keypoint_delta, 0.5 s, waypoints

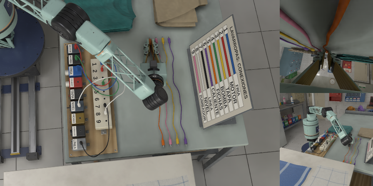R 116 1663 856, -3 34 94, -100 0 -3, 11. Base. Camera 1686, 4 94 34, 100 -4 0

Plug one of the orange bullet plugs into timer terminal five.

R432359459519541476548559470 B500500500
